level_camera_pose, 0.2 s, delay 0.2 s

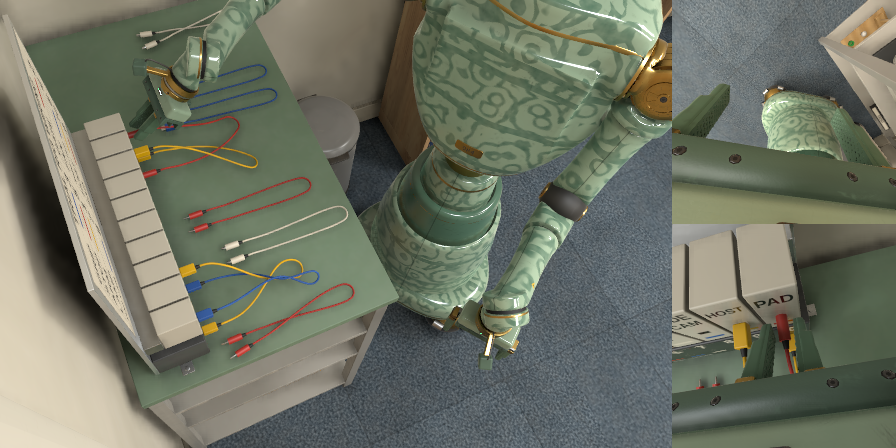R -315 1065 723, -66 69 -30, -42 -1 91, 21. L 386 1251 358, 0 100 0, -87 0 50, 110. Base. Camera 2041, 7 89 44, 100 -8 0
R421766431434569470458499591021 L597813340500600500413500550110 B500500500

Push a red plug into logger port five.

R425762431435570471458499591021
